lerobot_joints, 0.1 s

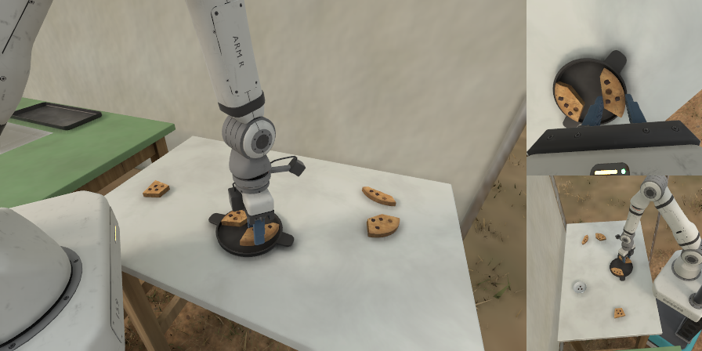R joints -11 35 134 -1 10 19, 422 71 52, 1 0 -100, -13 -99 0, 39. Torso joints 577. Base. Camera 270 -317 469, 34 76 -56, 90 -43 -3
{"j1.pos": -11.1, "j2.pos": 35.2, "j3.pos": 134.1, "j4.pos": -0.5, "j5.pos": 10.3, "j6.pos": 18.8, "grip.pos": 35, "t1.pos": 576.6, "forward.pos": 0.0, "left.pos": 0.0, "turn_left.pos": 0.0}

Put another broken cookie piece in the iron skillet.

{"j1.pos": -11.2, "j2.pos": 36.8, "j3.pos": 133.7, "j4.pos": -0.6, "j5.pos": 9.1, "j6.pos": 19.1, "grip.pos": 30, "t1.pos": 576.6, "forward.pos": -0.2, "left.pos": 0.0, "turn_left.pos": 0.0}
